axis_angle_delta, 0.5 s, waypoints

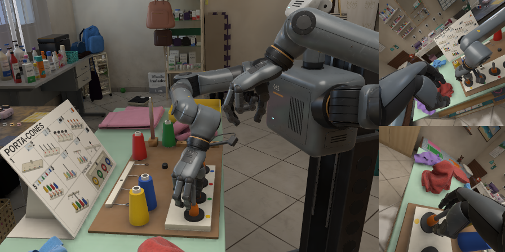R 500 125 86, 2 0 -100, 79 62 2, 44, tips 17 16 123, 26 77 125, 6 77 124, -13 41 61. L 390 218 341, 0 0 -100, -97 24 0, 34, tips 17 -21 124, 26 -72 124, 6 -73 125, -13 -40 66. Camera 749 888 623, -29 -88 -37, -95 32 -3

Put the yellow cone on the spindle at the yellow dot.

right position: 12.7 -4.9 6.6; rotation: 0.02 0.01 -1.00 22.8; gripper: 5.7; thumb: 0.0 -0.6 0.0; index: 0.1 0.7 0.0; middle: 0.0 0.7 0.0; ring: 0.0 -0.1 0.5
left position: 0.0 0.0 0.0; thumb: 0.0 0.0 0.0; index: 0.0 0.0 0.0; middle: 0.0 0.0 0.0; ring: 0.0 0.0 0.0
